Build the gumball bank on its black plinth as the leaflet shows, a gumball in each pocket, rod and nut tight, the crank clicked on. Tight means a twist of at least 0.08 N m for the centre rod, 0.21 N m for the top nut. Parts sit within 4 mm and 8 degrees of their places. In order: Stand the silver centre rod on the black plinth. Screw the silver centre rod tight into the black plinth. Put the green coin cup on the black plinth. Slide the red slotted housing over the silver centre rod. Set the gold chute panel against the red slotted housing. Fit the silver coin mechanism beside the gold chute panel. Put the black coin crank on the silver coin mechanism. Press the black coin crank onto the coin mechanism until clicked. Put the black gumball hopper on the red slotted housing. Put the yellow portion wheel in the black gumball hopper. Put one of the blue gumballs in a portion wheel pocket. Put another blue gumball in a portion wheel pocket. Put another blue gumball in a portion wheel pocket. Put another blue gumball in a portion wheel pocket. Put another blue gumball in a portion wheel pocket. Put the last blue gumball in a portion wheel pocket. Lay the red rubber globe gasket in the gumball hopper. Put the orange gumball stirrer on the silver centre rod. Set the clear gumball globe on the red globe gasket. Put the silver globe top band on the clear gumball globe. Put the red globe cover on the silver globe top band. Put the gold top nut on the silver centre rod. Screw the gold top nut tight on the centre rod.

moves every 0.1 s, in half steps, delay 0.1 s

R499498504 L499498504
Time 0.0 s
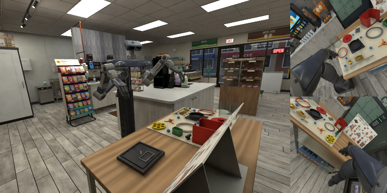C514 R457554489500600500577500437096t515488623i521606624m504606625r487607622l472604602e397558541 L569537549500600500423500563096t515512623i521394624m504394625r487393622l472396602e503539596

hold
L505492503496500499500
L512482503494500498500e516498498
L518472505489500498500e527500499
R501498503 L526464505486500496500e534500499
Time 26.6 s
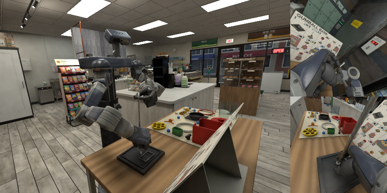C514 R491590388492591542598500519010t515531624i524556626m506557626r490540567l479539560e420561415 L492536384438518424422499563000t519465606i519447608m506455563r490457556l478458551e523548513

Rt501508498i499498499m500498499r500500498l500500499
Rt501515496i499496498m499497498r500500497l500500497
Rt501515495i499494497m499494496r500500497
Ri499492497m499492496r500500497l501500497
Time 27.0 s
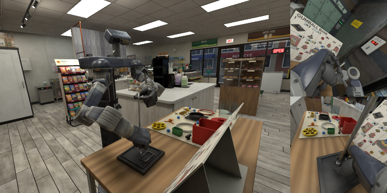C514 R491590388492591541598500519008t515534624i524555625m506557625r490540564l479539557e420561415 L492536384438518424422499563000t519465606i519447608m506455563r490457556l478458551e523548513

Rt501513496i499493498r500500497
Rm500492497r500500497l501501498
Rr500500497l500500498 Lt500496498
hold
R500498500r500501497l500500498 L497498506
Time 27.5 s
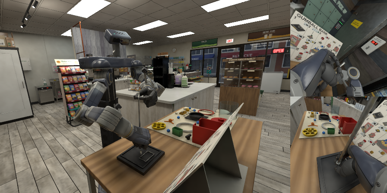C514 R491590388492591541598500519007t515533624i524554625m506557625r490540560l479540554e420561415 L492536384438518424422499563000t519465606i519447608m506455563r490457556l478458551e523548512

R503498494 L496498504
R504498493 L496496504
R503498494t501514496r499501499l500501499 L496498504
R500502497 L497502506499500501500
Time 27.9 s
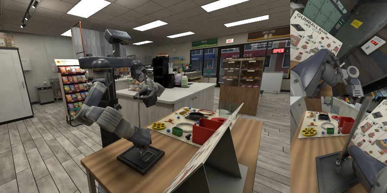C514 R492590386492591542598500519007t515533624i524554625m506557625r490541558l479540553e422560414 L491536384438518424422499563000t518465606i519447608m506455563r490457556l478458551e523549513

R499506501 L499506504
R499508504r500501499l500501499 L499508504
R499508504 L499506504
R500508503 L497506503
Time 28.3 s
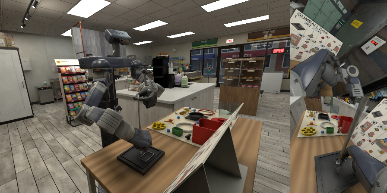C514 R492592386492591541598500519007t515533624i524554625m506557625r490542557l478541551e422561414 L491538384438517423422498563000t518465606i519447608m506455563r490457556l478458551e523550513

R500506503 L497504503
L499500504
R499500504
hold
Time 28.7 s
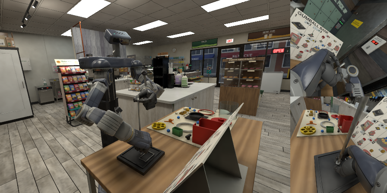C514 R492593386492591541598500519007t515533624i524554625m506557625r490542556l478542551e422561414 L491539384438517423422498563000t518465606i519447608m506455563r490457556l478458551e522551513

hold
R499502504 L499500504
R499506504 L499504504
R499506504 L499506504
R499506504 L499504504
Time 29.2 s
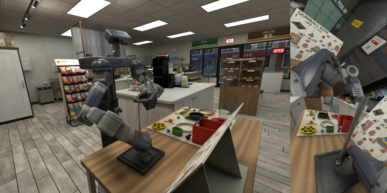C514 R492594386492591541598500519007t515533624i524554625m506557625r490542556l478542551e422561415 L491540384438517423422498563000t518465606i519447608m506455563r490457556l478458551e522552513

L499502504
hold
hold
L499498504t501498499i500503498
Lt500499500i500501500
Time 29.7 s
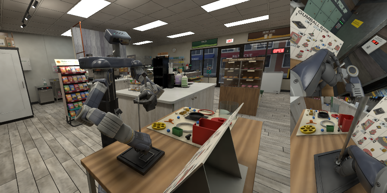C514 R492595386492591541598500519007t515533624i524554625m506557625r490542556l478542551e422562415 L491541384438517423422498563000t518465606i519447608m506455563r490457556l478458551e522552513

Lt500502500i500498500
Lt500503500i500497500
Lt501504501i500495500
Lt500507501i499490500m500501503r500501502l500501501
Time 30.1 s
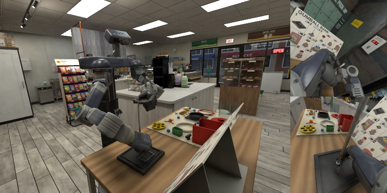C514 R492595386492591541598500519007t515533624i524554625m506557625r490542556l478542551e422562415 L491540384438517423422499563003t518467606i519444608m506455563r490457556l478458551e522552513

Lt500506500i499490500m500501506r500504504l501502505
Lt499503499m500500506r500501505l500501504
Li499497499m500500506r500501503l501502504
Lm500500505r500499504l500501504
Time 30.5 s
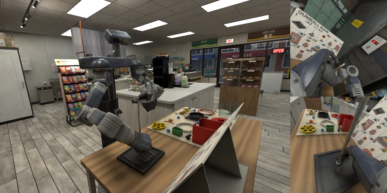C514 R492595386492591541598500519007t515533624i524554625m506557625r490542556l478542551e422562415 L491541384438517423422499563014t518473606i518434608m506456569r490459560l478460555e522552513

L505496513m500500504l501500504
L519492529r500499503e526496519
L533492541501502499500m500500501r500500502
L540492545504504496500l500500501
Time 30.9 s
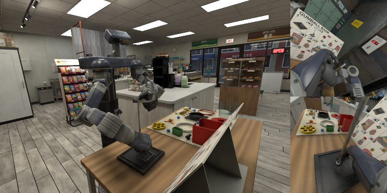C514 R492595386492591541598500519007t515533624i524554625m506557625r490542556l478542551e422561415 L494540388438518423422499563014t517473606i518433607m506456574r490458564l479461559e527552518

L544498544511508491500r500501501
L550506544518516484500
L555510543522518479500r500501501
L560512545523518478500
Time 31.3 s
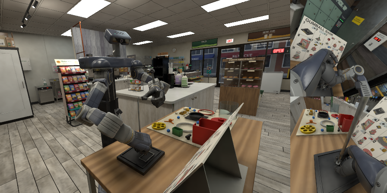C514 R492595386492591541598500519007t515533624i524554625m506557625r490542556l478542551e422561415 L504541397434531431427499569013t517473606i518433607m506456574r490459565l479461560e541538526

L558512543523518478500
L557510542522518477500e522458523
L552510543520520475500e513482518
L552510543519520477500e509492514
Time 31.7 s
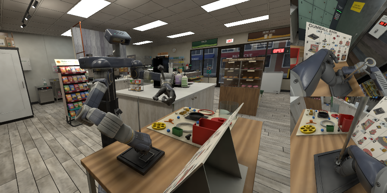C514 R492595386492591541598500519007t515533624i524554625m506557625r490542556l478542551e422562415 L518545407434553447436498577013t517473606i518433607m506456574r490460566l479461560e548527533

L552512543518520475500e508488512
L552512543516520474500
L554514542516520474500
L552514541517518473500
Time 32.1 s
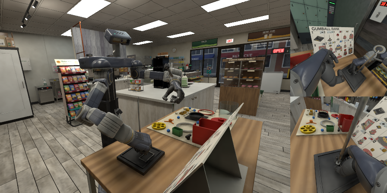C514 R492595386492591541598500519007t515533624i524554625m506557625r490542556l478542551e422561415 L530549416439571465448497585013t517473606i518433607m506456574r490460566l479461560e549525536

L554512542516518471500
L552514543513518471500
L550514541512518473500
L544512535509516476500e503482503
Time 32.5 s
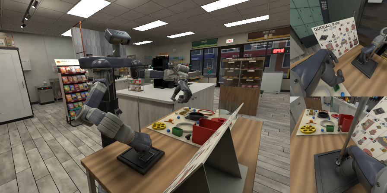C514 R492595386492591541598500519007t515533624i524553625m506557625r490542556l478542551e422561415 L542553426452586482460497591013t517473606i518433607m506456574r490460566l479461560e550522537

Re503494494 L531508526506510481500e501486501
L513502515e500496497
hold
hold
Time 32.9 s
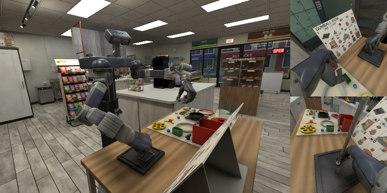C514 R492595386492591541598500519007t515533624i524553625m506557625r490542556l478542551e422561415 L548555430460591488465497594013t517473606i518433607m506456574r490460566l479461560e551520538

hold
R499498504499516501500m500494498r500501499
R497498503499534501500
R494498503500552500500t502513496i498495498
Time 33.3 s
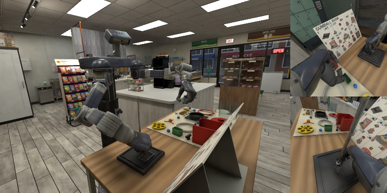C514 R492595386497591542600500507007t515533624i524553625m506557625r490543556l478542551e419564417 L548555430460591488465497594013t517473606i518433607m506456574r490460566l479461560e551520538

R494498503500566500500
R493498504500580500500t502512496m500494497e459556574
R493500504500592500500i499496498e468562587
R492500506500596500500 L499498504500502500500
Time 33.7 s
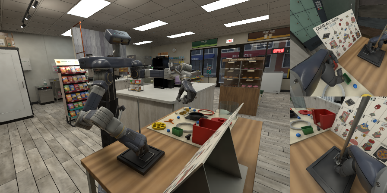C514 R491595386521591536586500450007t515534624i523554625m506557625r490543556l478542551e410577433 L548555430460591488465497594013t517473606i518433607m506456574r490460566l479461560e551520538

R493498507500596500500 L499498504
R496498507500596500500
R496498507500594500500
R495498509500594500500
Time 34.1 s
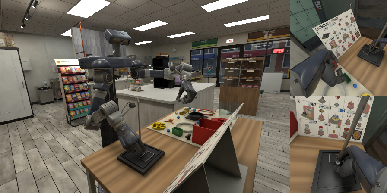C514 R491595386540591513531500405007t515534624i524555625m507558625r490543556l478542551e415589454 L548555430460591489466497594013t517473606i518433607m506456574r490460566l479461560e551520538

R496498510499596501500
R497498509500596503500e531498485
R499498510501596501500t501510497i498494497e531486444
R499498510499596501500e548478422
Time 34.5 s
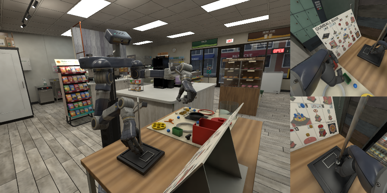C514 R491595386539591483459501409007t516534624i524555625m507558625r490543556l478542551e423589453 L548555430460591489466497594013t517473606i518433607m506456574r490460566l479461560e551520538

R500496508499590501500e562472421
R499496507500556500500
R497496506500520500500
hold
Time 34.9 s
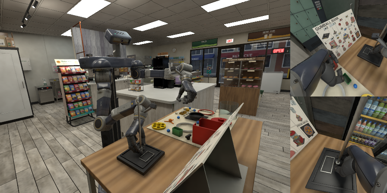C514 R491595386527591468424500435007t516534624i523555625m507557625r490543556l478542551e432586443 L548555430460591489466497594013t517473606i518433607m506456574r490460566l479461560e551520538

hold
R496498507500496500500t500508498i499495499m500496499
R496498510500494500500t500503499i500498499m500499499
R496498510500492500500t500499500i500501500m500501500
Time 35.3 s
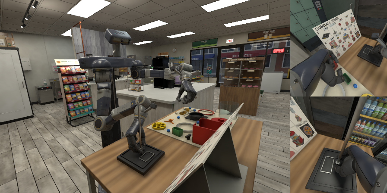C514 R491595387528591468425499433008t517534624i524556626m507557625r490543556l478542551e432586444 L548555430460591489466497594013t517473606i518433607m506456574r490460566l479461560e551520538

R497500509501488499500t499498500i499501499m500502500
R496500504501466499500t499496500i499502499m500503500
R496500502501442501500t500495500i499502499m500504500
R496500499501420501500t500497500i500506500m500506500r500500503l501498502e453520560
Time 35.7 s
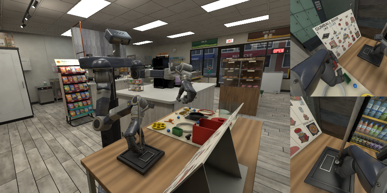C514 R490595387534591476444500417016t516530624i524561625m507561625r490543556l478542551e426589450 L548555430460591489466497594013t517473606i518433607m506456574r490460566l479461560e551520538

R496500496501406499500t499498500i500506500r500499503l501497503
R497498494500400497500r500498507l500499504
R500496492497398497500i500501500r500499503l500499503e462492494
R500496492497398497500r500500502
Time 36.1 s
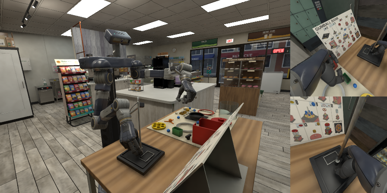C514 R490596387541591507513501401023t515528624i524566625m507565625r490541562l478539555e417590457 L548555430460591489466497594013t517473606i518433607m506456574r490460566l479461560e551520538

R501496493500398497500r500500502l500500502 L499500501
R501494493500398497500l501500502
R504496493498394496500m500503501r500500502
R508496494498390496500r500500502l500500502
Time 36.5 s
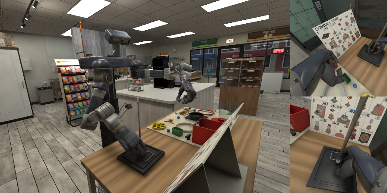C514 R490596386524591534579502439021t515528624i524566625m506562624r490541564l479539557e409579437 L548555430460591489466497594013t517473606i518433607m506456574r490460566l479461560e551520538

R510496498500390497500m500505502r500500502l500500502
R511498500500390497500m500506502
R511498500500390497500m500506502r500499501e584404404
R511498502501392499500m500507503e609402421
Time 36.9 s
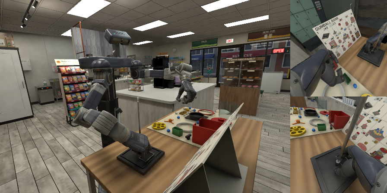C514 R491595385491591541598501519022t515528624i524566625m506563624r490541566l479539559e421560414 L548555430460591489466497594013t517473606i518433607m506456574r490460566l479461560e551520538

R510498507501394499500m500507503e630406446
R509498508500412497500
R503496506499452499500
Rm500497499
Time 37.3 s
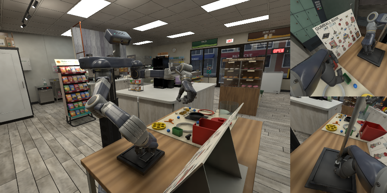C514 R492595386469591529570500572025t515528624i524566625m506570627r490540566l479539559e443546407 L549555430460591489466497594013t517473606i518433607m506456574r490460566l479461560e551520538

hold
Rm500497499
R500500503
Rt500501500i500498500m500497499
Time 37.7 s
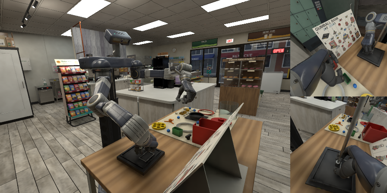C514 R492595385469591529569500572024t515528624i524566625m506567626r490540566l479539559e443545407 L548555430460591489466497594013t517473606i518433607m506456574r490460566l479461560e551520538

R502498504500502500500t500504500i500496500m500494500
R502498504501504499500i500496500
R499498504501506499500t500504500i500496500m500495500
R499498504500506500500t500503500i500496500m500495500
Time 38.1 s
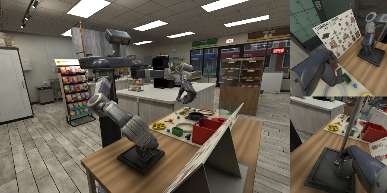C514 R492595385470590531571500570015t515531624i524562625m506561625r490540566l479539559e443546407 L548555430460591489466497594013t517473606i518433607m506456574r490460566l479461560e551520538

R499498504500508500500t500504500i500496500m500495500
R499498504500512500500t500499500i500495500m500495500
R497498503499524499500i500495500
R494498503499538499500t500504499i500499500m500498499
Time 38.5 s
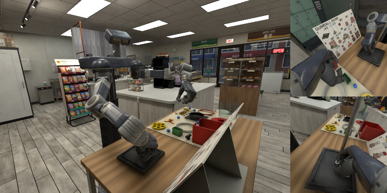C514 R492595385474591533579500562011t515531625i524557626m506555626r490540566l479539559e438549408 L548555430460591489466497594013t517473606i518433607m506456574r490460566l479461560e551520538

R490498502500554500500t501510498i499499499m500498499r500500499l500500499
R490500502500570500500t502514496i499497498m500496497r500500497l501500497e419554531
R490500502500584500500i499496498m499494497e410566550
R490500505500594500500t503511497r500500497l501501497e415576571
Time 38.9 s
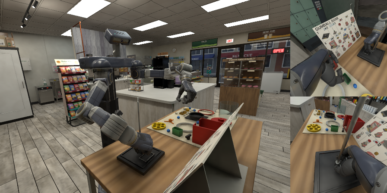C514 R492595385494591542599500515008t514534624i524558625m507557626r490540563l479539557e420561415 L548555430460591489466497594013t517473606i518433607m506456574r490460566l479461560e551520538

R489500506500600500500i499495498r500500497e429580587
R490502507501600501500r500500497l500500498e450576595
R492502509501600501500r500500497l500500498
R492502512499600501500
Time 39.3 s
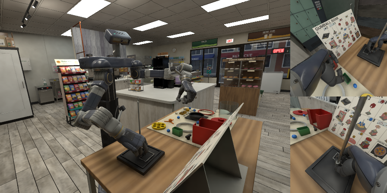C514 R491595386524591535582500443008t514535624i524558625m506558626r490540560l479540554e408578436 L548555430460591489466497594013t517473606i518433607m506456574r490460566l479461560e551520538

R493502513499600501500r500501497l500501498
R495500514501598501500t503509497m500491496l500501498
R498500514501598501500
R499500516501600501500r499501499l500501499
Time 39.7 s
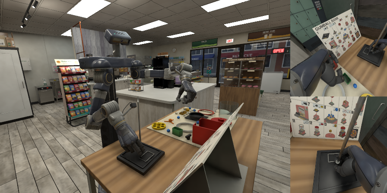C514 R490595386541591508520500402008t515535624i524558625m506558626r490541557l479541552e416589456 L548555430460591489466497594013t517473606i518433607m506456574r490460566l479461560e551520538

R501500517501600501500e537506502
R503500517500598503500e532490454
R505500515500598503500t501508498i498493498m499491496r500502499e547478421
R506498514500598500500e568470413
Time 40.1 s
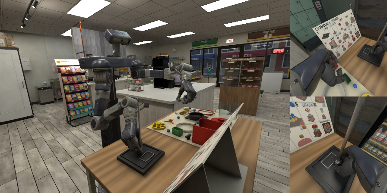C514 R491595387536591478447500415008t516535624i524559625m506558626r490542557l478541551e424588450 L548555430460591489466497594013t517473606i518433607m506456574r490460566l479461560e551520538

R506498511499566501500e557476439
R503496508500526503500
hold
hold
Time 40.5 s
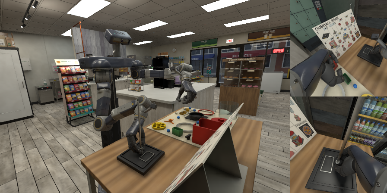C514 R491595387527591467424500435008t515535624i524559625m506558626r490543556l478541551e432585443 L548555430460591489466497594013t517473606i518433607m506456574r490460566l479461560e551520538

R499498507500496500500t501507498i499495498m500492496
R500498506500494500500t500503499i500498499m500497498
R500498506501492501500t500499500i500501500m500501500
R500498506501486501500t500498500i500502500m500502500
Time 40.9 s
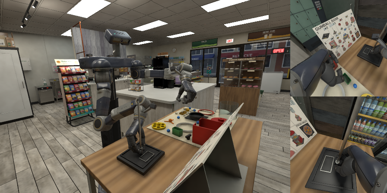C514 R491595387529591469426500433010t516534624i524560626m506558626r490543556l478541551e431586443 L548555430460591489466497594013t517473606i518433607m506456574r490460566l479461560e551520538

R497498503500466500500t500497500i499503500m500503500
R497500500500444500500t500496500i499503500m500504500
R496500499501422501500t500495500i500504500m500508500r500498503l500499502e451518558
R496500496500408500500m500507499r500497504l501498505
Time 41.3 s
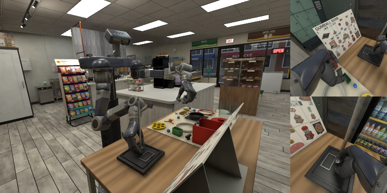C514 R491596387538591483458501409019t516530624i523564626m506564626r490542557l478541552e423589453 L548555430460591489466497594013t517473606i518433607m506456574r490460566l479461560e551520538

R497498492499402499500m500504499r500498506l500499504
R500498492499400499500m501500500e459492492
R500498492499400499500l500500502
R498498493500400500500r500500502
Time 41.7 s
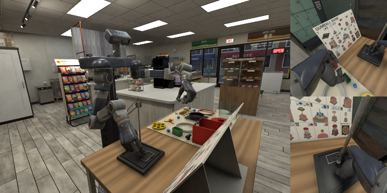C514 R491596387539591513532500405023t516528624i524566626m507566625r490540562l478540556e413588453 L548555430460591489466497594013t517473606i518433607m506456574r490460566l479461560e551520538

R500500494500398500500t499500500r500500502
R503500494501394499500m500501500r500500502l500500502
R507500496503392500500r500500502
R511500497503390500500m500503502
